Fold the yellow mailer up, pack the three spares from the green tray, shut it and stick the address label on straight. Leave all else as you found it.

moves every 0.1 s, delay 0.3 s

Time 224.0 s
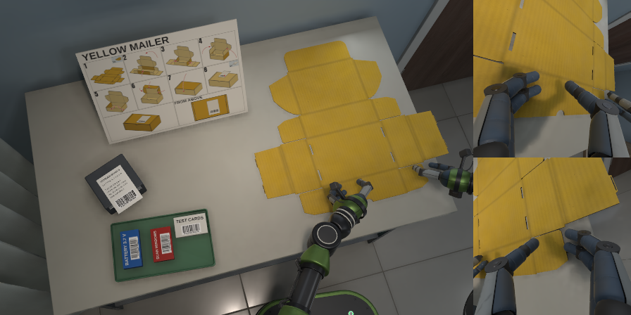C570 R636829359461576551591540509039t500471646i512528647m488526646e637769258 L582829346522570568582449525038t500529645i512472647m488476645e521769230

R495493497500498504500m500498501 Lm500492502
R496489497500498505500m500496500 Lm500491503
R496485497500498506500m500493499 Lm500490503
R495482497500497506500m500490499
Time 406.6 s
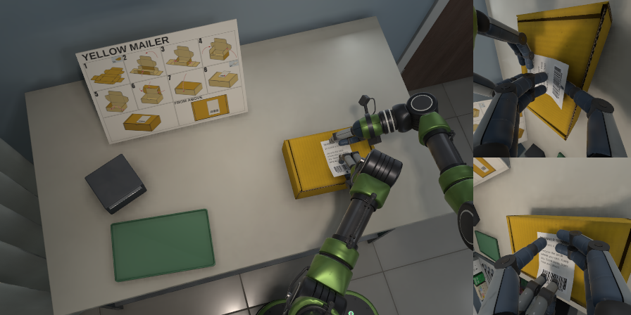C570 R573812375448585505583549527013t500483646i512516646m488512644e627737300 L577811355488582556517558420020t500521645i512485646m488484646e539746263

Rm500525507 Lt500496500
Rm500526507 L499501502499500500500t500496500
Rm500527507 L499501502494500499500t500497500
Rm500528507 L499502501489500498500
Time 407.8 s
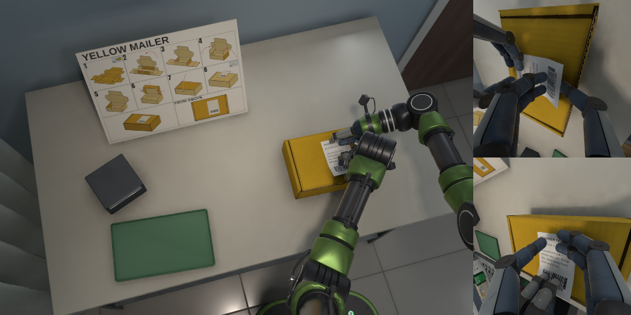C570 R573812375448585504583549527014t500483646i512516646m488512645e627737300 L577812352491590543518544412014t500515645i512485646m488484646e540745267

Rm500533506
Rm500534506
Rm500535506
hold
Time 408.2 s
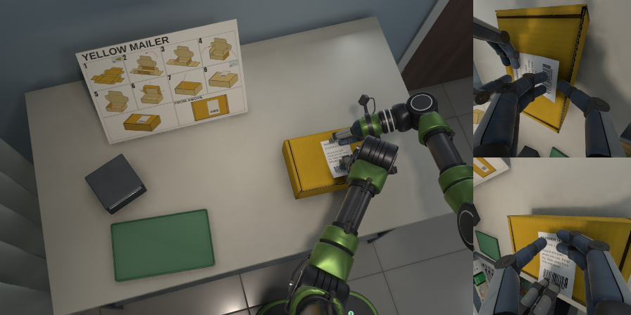C570 R573812375448585504583549527014t500483646i512516646m488513646e627737300 L577812351491590543518544412015t500516645i512485646m488484646e540745266

Rm500536506 L500500501
Rm500536505
hold
Rm500536505
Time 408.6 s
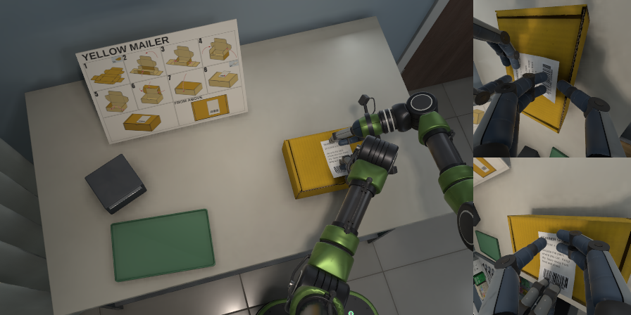C570 R573812375448585505583549527014t500483646i512516646m488513646e627737300 L577812351491590543518544412015t500516645i512485646m488484646e540745266

Rm500537505
hold
Rm500538505
L501498492
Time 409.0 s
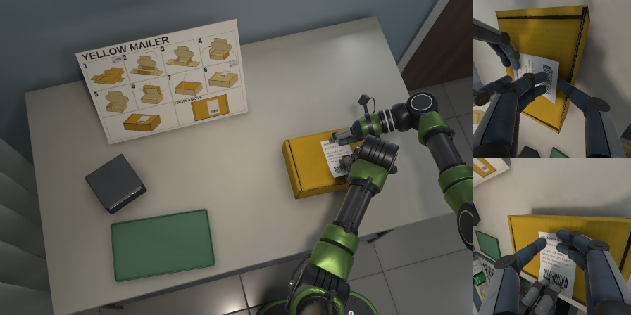C570 R573812375448585504583549527014t500483646i512516646m488514646e627737300 L578812351491590543518544412015t500516645i512485646m488484646e540745267

L505496479
Rm500539505 L503497469503501500500
Rm500539504 L497501466509503501500
R499508497m500540504 L488506470516505502500
R499506497 L482509474520506503500
R500505497 L479510476523507504500
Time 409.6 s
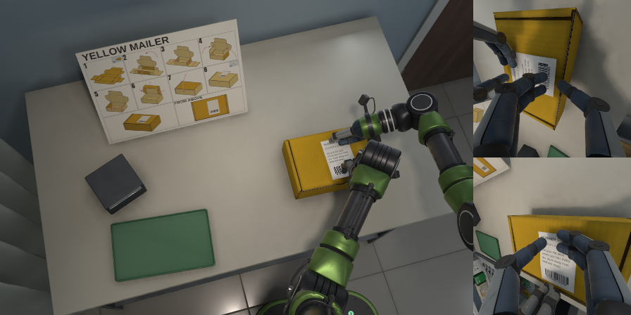C570 R573812375448585504583549527014t500483646i512516646m488514646e627737300 L579811345491589545518546413015t500516645i512485646m488484646e537747259

Rm500539504 L478510477524507504500
L480513479522507504500
L484519482519506503500
R502507497m500537504 L488525493513504502500
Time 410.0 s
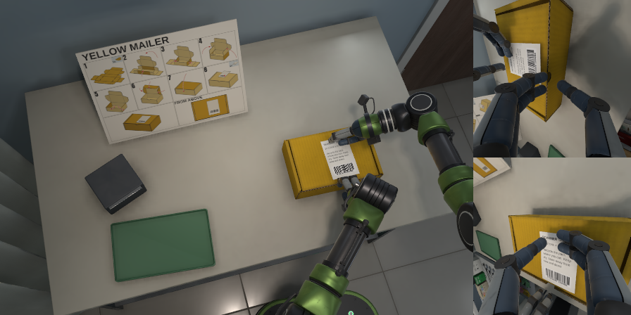C570 R572811375448585504583550527016t500483646i512516646m488516646e627737299 L573813337492577563511564424015t500516645i512485646m488484646e527751241

R503506494m500536504 L491528507508502501500
R504506490 L493525515
R505507485 L496516513
R507508480m500534503
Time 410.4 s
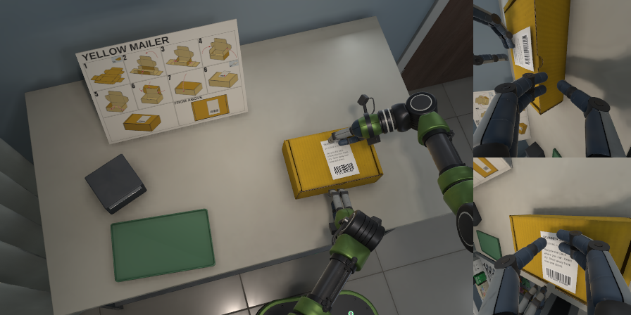C570 R572811375447585505582550527016t500483646i512516646m488517647e627737299 L568819333494563577505578437015t500516645i512485646m488484646e521751233

R507508474m500533503
R507509470m500532503
R507509468m500530503 Lm500498501
R507510466m500528503
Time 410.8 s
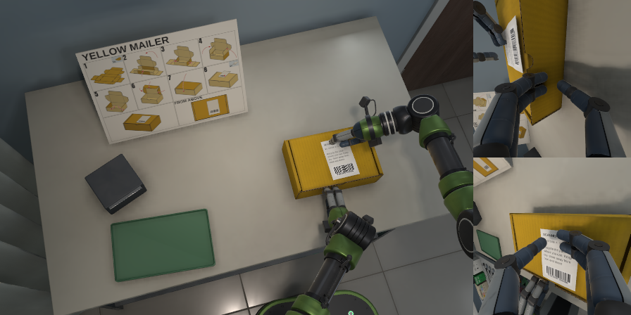C570 R573811372447585505582550528017t500483646i512516646m488520647e628741293 L566824337495562579505579439014t500516645i512485646m488486646e523751235

R507511465m500527504
R507511466m500526504 Lm500497501
R506509470
R505509475m500524504
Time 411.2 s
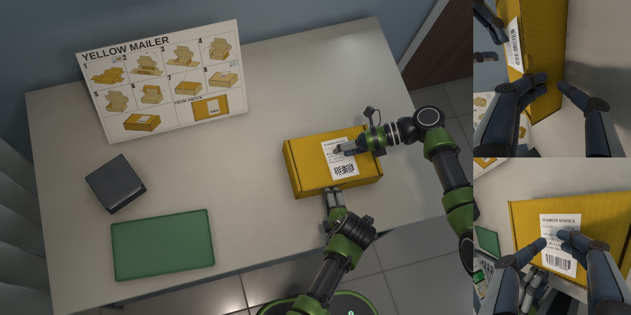C570 R575811364448585506583549528018t500483646i512516646m488521647e629745283 L566824337495562579505579439014t500516645i512485646m488486646e523751235

R503508480m500524504 Lm500496501
R502505486m500523504
R501499491m500522504
R500496494m500521504
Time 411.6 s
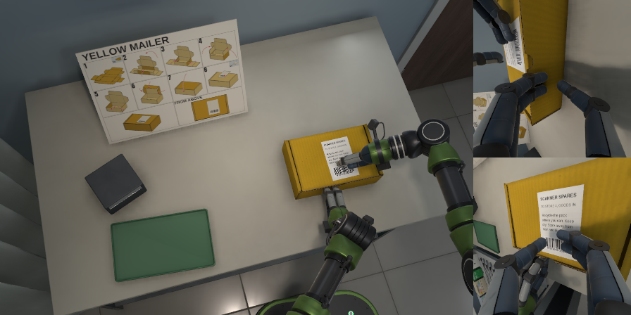C570 R577811357448585506583549528018t500483646i512516646m488521647e630748276 L566824337495562579505579439014t500516645i512485646m488485646e523751235

Rm500519504 Lm500495502
Rm500515503
R501500498m500511502
Rm500509501
